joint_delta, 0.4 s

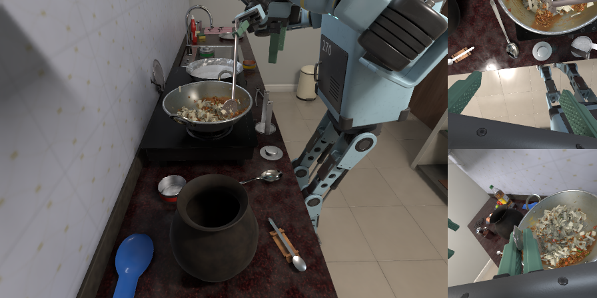R joints 79 35 -57 123 -122 51 -127, 453 19 1233, 48 81 -33, 70 -58 -42, 5. L joints 123 54 -82 113 -66 109 -136, 360 257 1242, 0 1 -100, -35 -93 -1, 108. Torso joints 510. Base. Camera 520 945 1453, -1 -78 -62, -100 2 -1

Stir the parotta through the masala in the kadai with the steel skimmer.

R507516488373606432346495 L500500500499500500500500 B500500500
